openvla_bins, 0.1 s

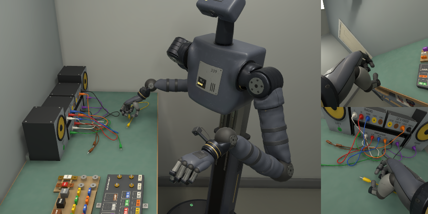R -176 60 1724, -10 99 9, -98 -11 15, 10, tips 18 29 106, 17 65 108, 6 44 74, -10 40 66, -22 39 59. L 51 241 944, -46 89 7, 61 26 75, 9, tips 18 -30 106, 18 -65 108, 7 -43 74, -10 -40 66, -21 -39 59. Base. Camera 929, 2 -88 -48

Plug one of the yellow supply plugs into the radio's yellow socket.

128 131 127 128 129 128 27 128 128 128 128 128 128 128 128 128 128 128 128 128 128 128 128 128 128 128 128 128 25 128 128 128 128 128 128 128 128 128 128 128 128 128 128 128 128 128 128
